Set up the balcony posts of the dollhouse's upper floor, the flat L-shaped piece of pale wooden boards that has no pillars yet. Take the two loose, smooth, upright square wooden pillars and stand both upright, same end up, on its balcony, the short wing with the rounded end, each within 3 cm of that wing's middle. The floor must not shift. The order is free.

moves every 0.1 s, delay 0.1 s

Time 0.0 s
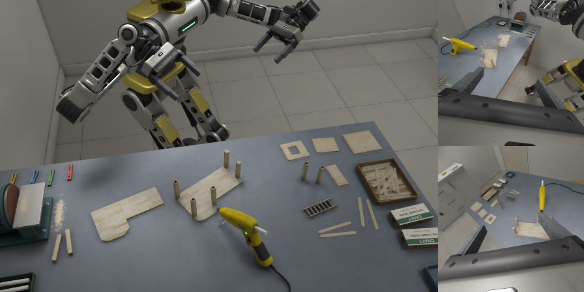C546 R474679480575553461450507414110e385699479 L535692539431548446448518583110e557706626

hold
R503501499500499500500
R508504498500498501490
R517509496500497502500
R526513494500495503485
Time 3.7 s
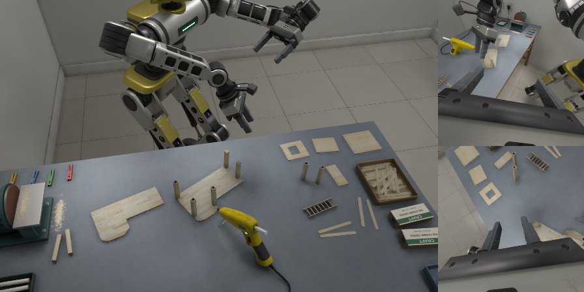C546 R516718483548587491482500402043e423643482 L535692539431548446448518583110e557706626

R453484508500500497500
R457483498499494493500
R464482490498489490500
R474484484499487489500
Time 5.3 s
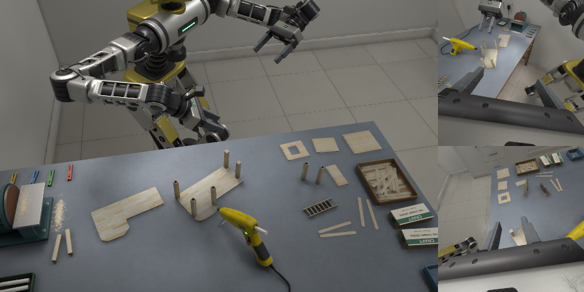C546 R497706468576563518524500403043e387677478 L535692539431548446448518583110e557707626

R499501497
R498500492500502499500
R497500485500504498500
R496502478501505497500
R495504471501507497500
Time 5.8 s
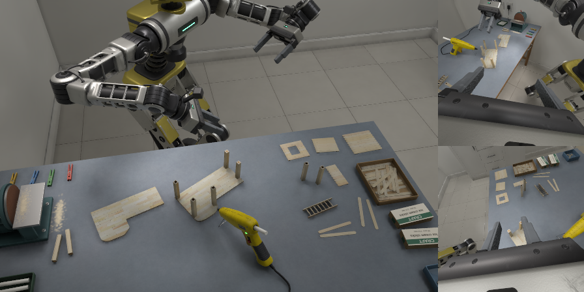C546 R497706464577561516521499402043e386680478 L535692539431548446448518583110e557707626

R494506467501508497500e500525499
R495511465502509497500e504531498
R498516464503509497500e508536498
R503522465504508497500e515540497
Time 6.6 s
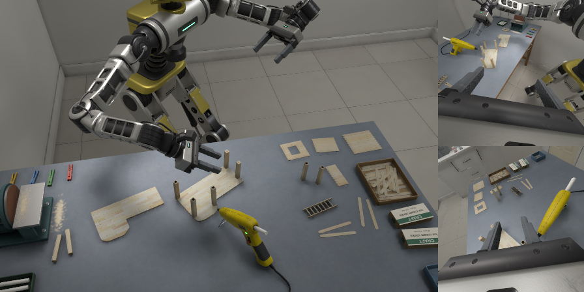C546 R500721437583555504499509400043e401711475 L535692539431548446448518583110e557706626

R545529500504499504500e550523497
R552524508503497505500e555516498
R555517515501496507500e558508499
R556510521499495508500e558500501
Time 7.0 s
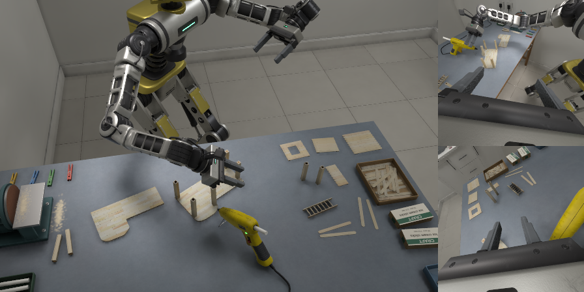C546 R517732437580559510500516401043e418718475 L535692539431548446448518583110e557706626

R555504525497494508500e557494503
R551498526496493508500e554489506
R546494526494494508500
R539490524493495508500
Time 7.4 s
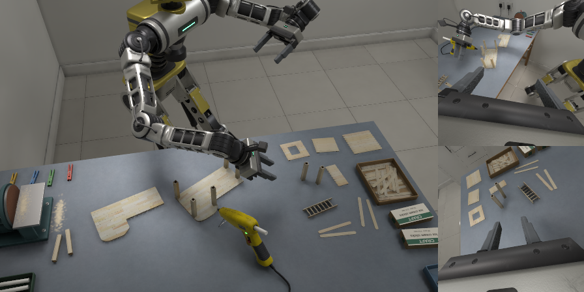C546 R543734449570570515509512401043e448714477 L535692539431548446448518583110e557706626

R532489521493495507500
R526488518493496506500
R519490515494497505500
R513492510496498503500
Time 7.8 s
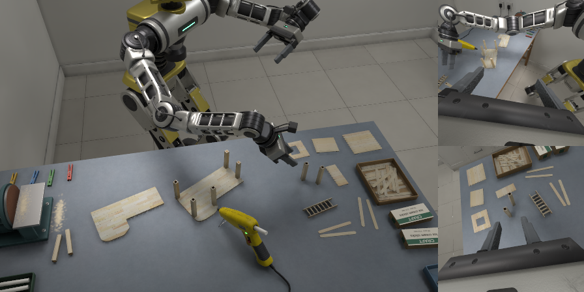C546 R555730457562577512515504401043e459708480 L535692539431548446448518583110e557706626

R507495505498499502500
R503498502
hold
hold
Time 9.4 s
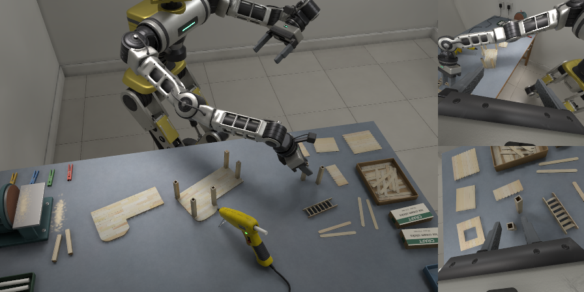C546 R570752463559580510516501401043e475708492 L535692539431548446448518583110e557706626

hold
hold
hold
R500500500499500500466
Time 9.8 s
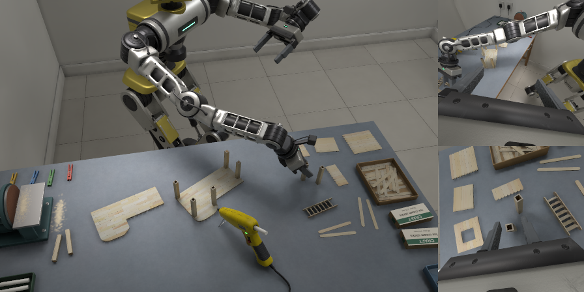C546 R571753463559580510516500401043e475708492 L535692539431548446448518583110e557706626

hold
R500501500500500500500
hold
R500498500
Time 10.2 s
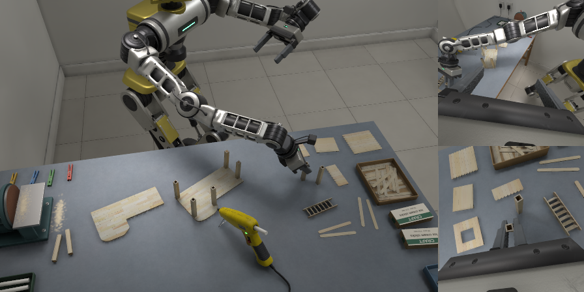C546 R571753463559580510516500401012e475708492 L535692539431548446448518583110e557706626

R500494500500500500496
R500485500
R500475500
R497465499
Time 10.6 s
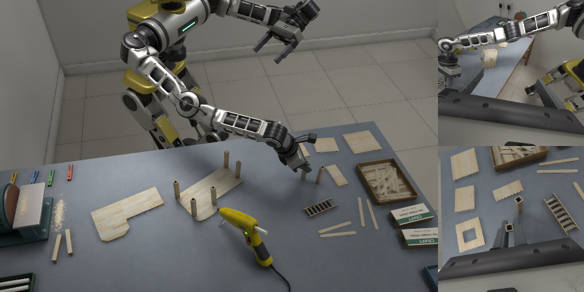C546 R571750464559580510516500401012e474707491 L535692539431548446448518583110e557706626

R493456497e493490491
R486456494501505500500
R479461491501513500500
R470472488500517500500
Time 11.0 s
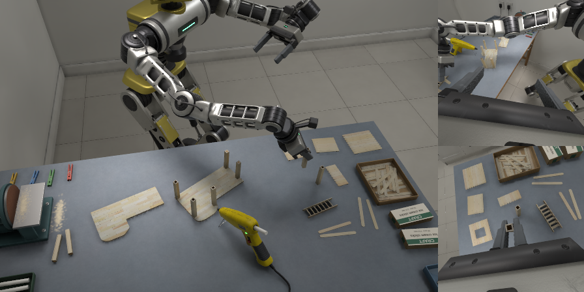C546 R568732462560580508513500401012e471704487 L535692539431548446448518583110e557707626

R464481485500518500500
R460489484500519500500
R459495483501519500500
R458499483501518501500
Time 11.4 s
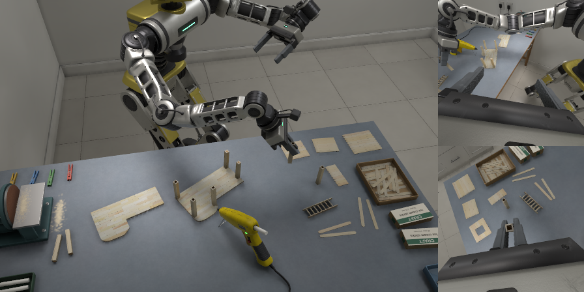C546 R553723456560579491486499401012e456707478 L535692539431548446448518583110e557707626

R457501483501518501500e467509492
R457501483500519500500
R457501483500519500500
R457501483500519501500
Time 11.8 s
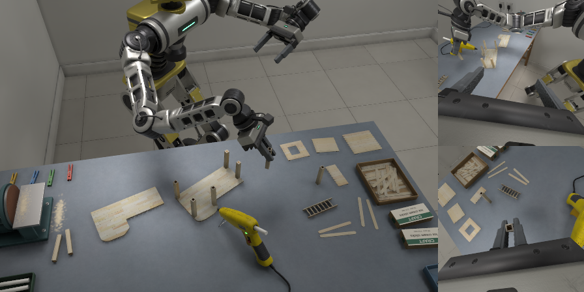C546 R532723448555579473456500410012e437711473 L535692539431548446448518583110e557706626

R457500483500519501500
R456500483500518500500
R456500484500518500500
R456501484500519501500
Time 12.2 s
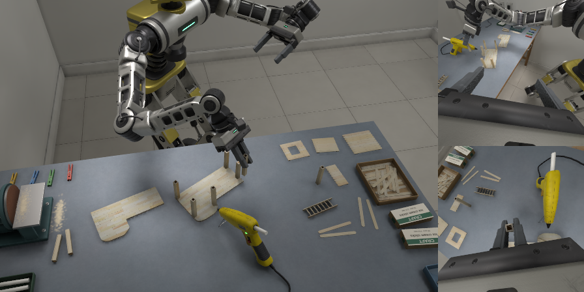C546 R513723440545580459433500426012e423711472 L535692539431548446448518583110e557706626

R457500484500519501500
R456500484501519500500
R455500484501519500500
R456501484500518500500
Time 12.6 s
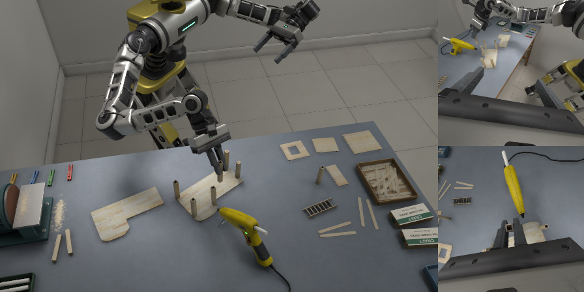C546 R494723433532580449415501448012e410707472 L535692539431548446448518583110e557706626

R456501485500518501500
R455500485500519501500
R455500485500519500500
R455500486500519500500
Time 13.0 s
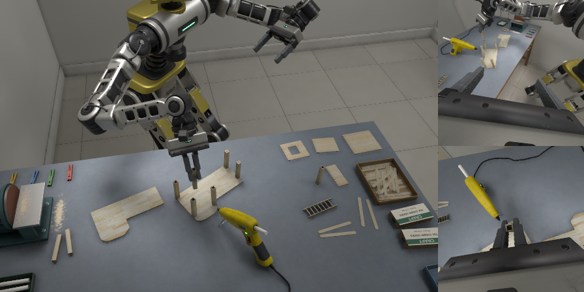C546 R475723426516580442404500474012e398701474 L535692539431548446448518583110e557706626

R455500486500519500500
R456500486500519501500
R455500485500518501500
R455500486500518500500
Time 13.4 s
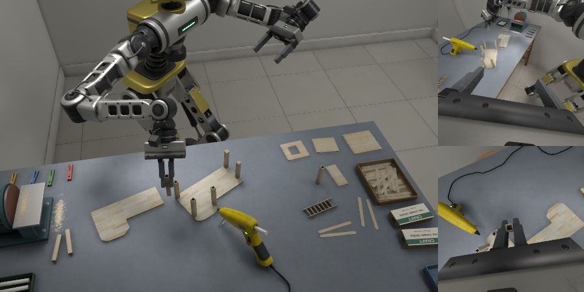C546 R458723420501580440400500498012e390693476 L535692539431548446448518583110e557706626

R455499487500519500500
R455500487500519500500
R455501487501519500500
R456502487500518500500
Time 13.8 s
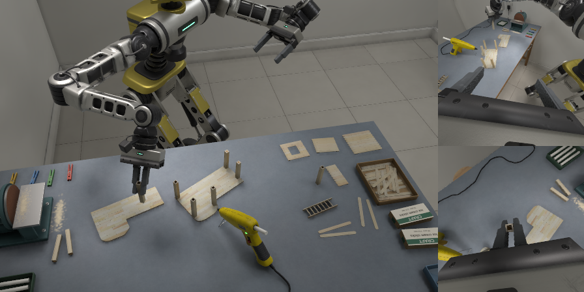C546 R436723413482580442404500529012e382677481 L535692539431548446448518583110e557706626

R456506487500517500500
R458516488500513500500
R462527488
R472534491
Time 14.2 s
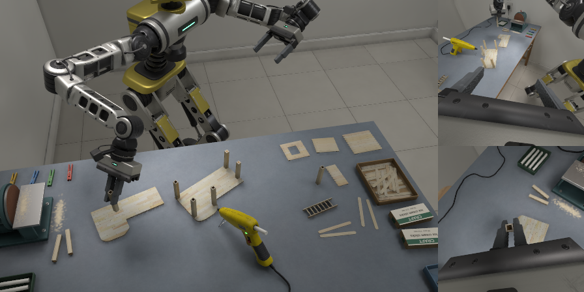C546 R418728408471580448413500549012e380671484 L535692539431548446448518583110e557706626

R484536495
R494531498
R498521499
R500511500
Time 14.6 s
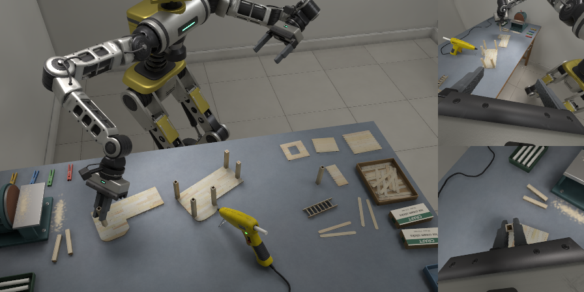C546 R411741405471580448413500549012e380672483 L535692539431548446448518583110e557706626

hold
R500501501
hold
hold
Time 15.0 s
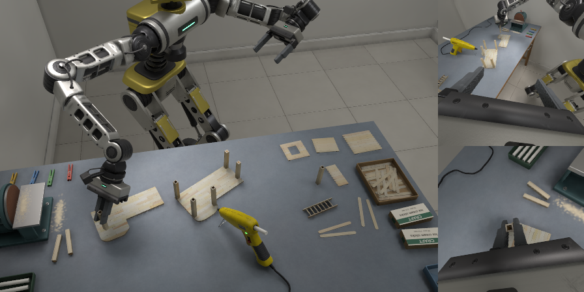C546 R411744406471580448413500549012e381673483 L535692539431548446448518583110e557706626

R500504501
R500508501
R500512502
R500514502
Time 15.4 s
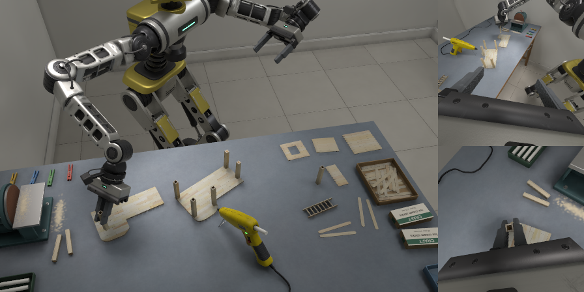C546 R411746406471580448413500549012e381674482 L535692539431548446448518583110e557706626

R501513502
R500510501
R500506500
R500503500
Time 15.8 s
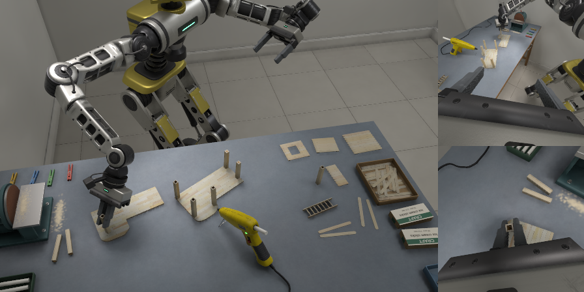C546 R411751407471580448413500549012e381676482 L535692539431548446448518583110e557706626

R500502500
hold
hold
R500502500500500500518
hold
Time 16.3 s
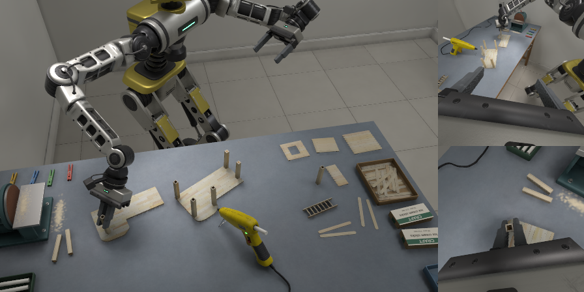C546 R411752407471580448413500549029e381676482 L535692539431548446448518583110e557706626

hold
hold
R501497501
R501492503
R504482506
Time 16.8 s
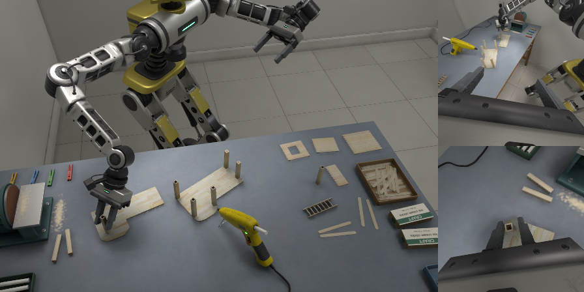C546 R411751407471580447413500549030e381675482 L535692539431548446448518583110e557706626

R507472510
R514466515500499500512
R521464520499495501500
R528468523498490502500
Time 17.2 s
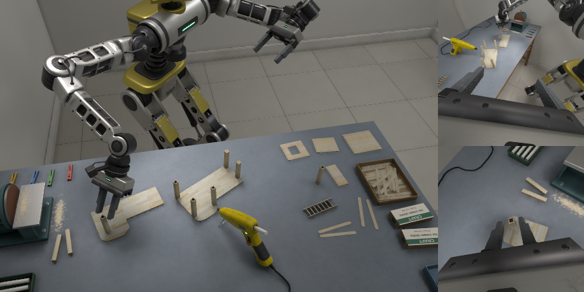C546 R416739412471580447412500548042e379668485 L535692539431548446448518583110e557706626

R533474524496486502500
R538483524495483502500
R541490524495482502500
R543495524495482501500
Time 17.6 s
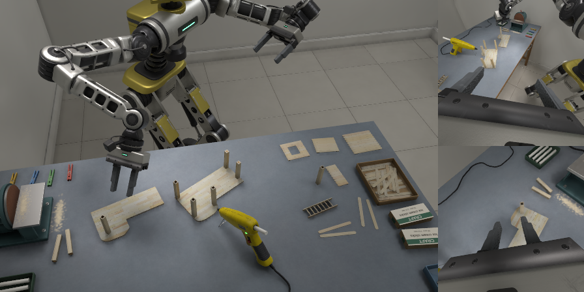C546 R431729423482575436404500527042e379666487 L535692539431548446448518583110e557706626

R543498524495482501500
R544500524495482500500
R544500524495482500500
R545499524495482500500
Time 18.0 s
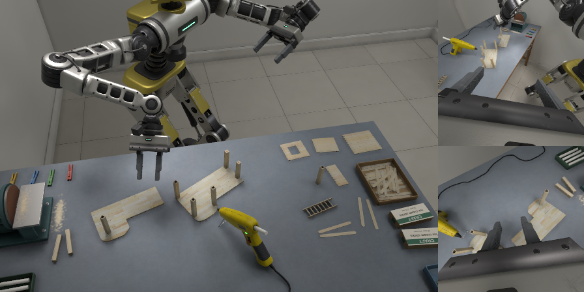C546 R447728433497570429400500504042e380670484 L535692539431548446448518583110e557706626

R546499523495482499500
R547500521496482499500
R549500519498482499500
R551500517499482499500
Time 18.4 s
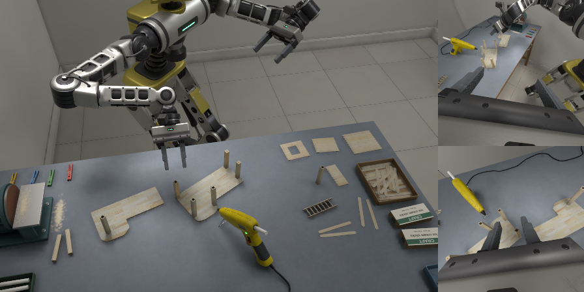C546 R469727444520565427403500474042e388692477 L535692539431548446448518583110e557706626

R552500515499481500500
R553500513500481500500e534536494
R553500510500481500500
R553500508500484499500
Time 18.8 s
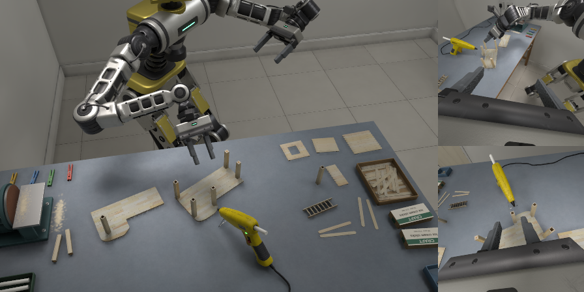C546 R489727450537565433413500452042e399707475 L535692539431548446448518583110e557706626

R554501506500489499500
R554500505500493500500
R554500505500497500500
R553500505
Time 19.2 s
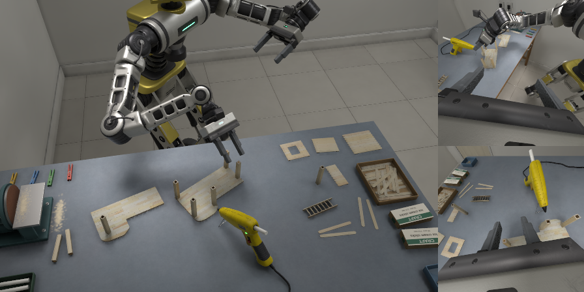C546 R515727453549565441423500436042e426719475 L535692539431548446448518583110e557706626

R554501505
R554501505e550494507
R553501505e547482505
R553501504e543474505
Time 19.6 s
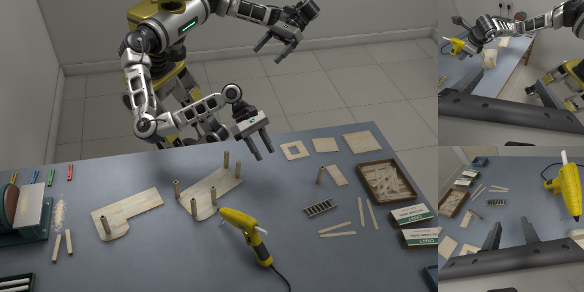C546 R536727455549565441423500436042e443719478 L535692539431548446448518583110e557706626

R553502504e542469507
R552504504e542470512
R551508505e543474519
R547511506e540476523
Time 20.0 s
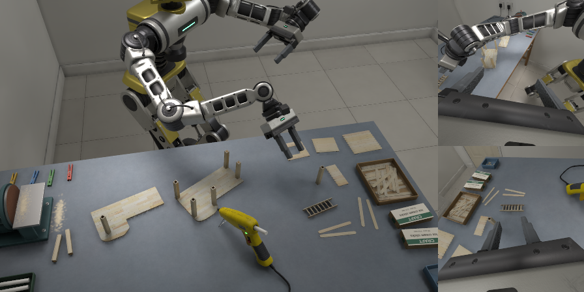C546 R559728458549564441423499436042e462707482 L535692539431548446448518583110e557706626

R538514506e534482524
R527513504e525492522
R516511502e515497515
R508508500e507498508
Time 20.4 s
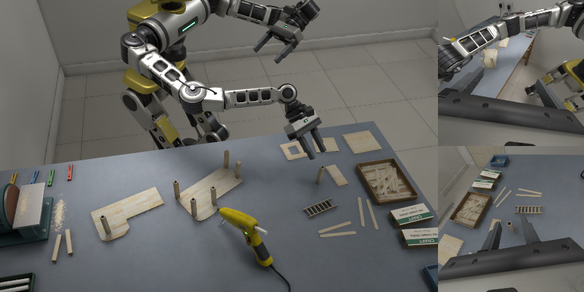C546 R577733461549564441423499436042e478699493 L535692539431548446448518583110e557706626

hold
R500501500
hold
hold
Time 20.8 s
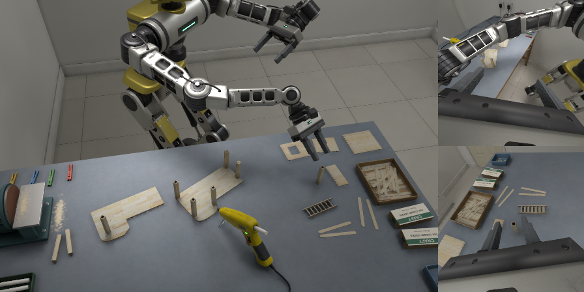C546 R579734462549564441423500436042e480699495 L535692539431548446448518583110e557706626

hold
R501505498
R503511496
R505519494
